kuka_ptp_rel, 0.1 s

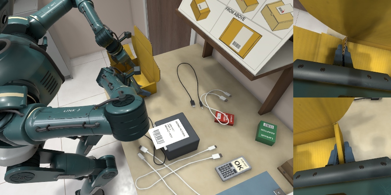R joints 102 30 -116 127 41 -76 107, 456 -82 25, 69 4 -72, 6 -100 0, 14. L joints 104 35 -112 121 64 -73 95, 460 117 27, 48 3 -88, 6 -100 0, 2. Torso joints 265. Base. Camera 295 -613 624, 19 63 -75, 93 -37 -8

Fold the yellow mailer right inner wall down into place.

R: PTP_REL {A1 0.11, A2 -0.34, A3 -0.10, A4 -0.03, A5 -0.01, A6 -0.53, A7 -0.10}
R: GRIP(23.5)
L: GRIP(0.0)
